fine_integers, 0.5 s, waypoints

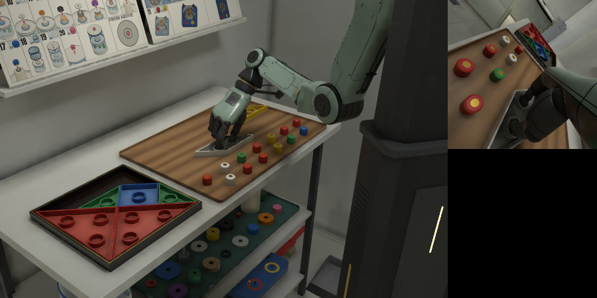R 478 249 28, 17 13 -98, -61 79 0, 23, tips 19 26 149, 20 86 150, 8 52 89, -13 48 80. Base. Camera -795 564 718, 85 -21 -48, -23 -97 1
47787,24877,2752,-9491,27806,1059,2343,1935,2644,14871,1979,8555,15015,838,5238,8941,-1334,4834,7951,0,0,0

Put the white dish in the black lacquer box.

47797,24872,2553,-9487,27819,1024,1187,1928,3451,14874,2065,7669,15046,834,5237,8950,-1336,4833,7962,-2,-2,3
